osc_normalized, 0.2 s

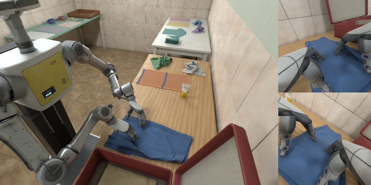R 493 71 29, 1 11 -99, 99 10 2, 104, tips 9 -10 133, 25 113 135, 6 113 135, -11 114 132. L 504 176 28, -2 -43 -90, -98 17 -6, 104, tips 9 10 133, 25 -112 135, 7 -112 136, -12 -113 132. Base. Camera 784 -410 834, -29 71 -64, 93 38 0

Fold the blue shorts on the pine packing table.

[-0.003, -0.009, -0.034, -0.005, 0.003, -0.013, -1.00, 0.000, 0.000, 0.000, 0.000, 0.000, 0.000, 0.000, 0.000, 0.000, 0.000, 0.000, 0.000, 0.000, -0.004, -0.040, 0.000, 0.000, 0.000, -1.00, 0.000, 0.000, 0.000, 0.000, 0.000, 0.000, 0.000, 0.000, 0.000, 0.000, 0.000, 0.000, 0.000, 0.000, 0.000]
